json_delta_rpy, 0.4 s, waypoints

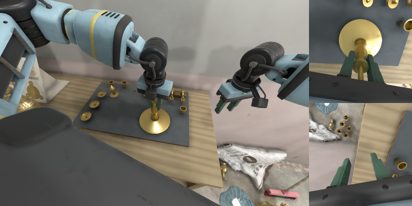R 542 -92 127, -1 0 -100, -63 78 0, 45. L 439 161 129, 0 0 -100, 9 -100 0, 26. Base. Head 26 50. Camera 172 33 492, 58 28 -76, 43 -90 0

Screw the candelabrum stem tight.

{"right": {"position": {"x": 0.0, "y": 0.0, "z": 0.9}, "rotation": {"roll": 0.0, "pitch": -0.1, "yaw": -0.9}}, "left": {"position": {"x": 0.3, "y": 0.4, "z": 0.1}, "rotation": {"roll": 0.0, "pitch": 0.0, "yaw": -49.5}, "grip": 0.13}, "base": {"forward": 0.1, "left": 0.4, "turn_left": 0.0}}
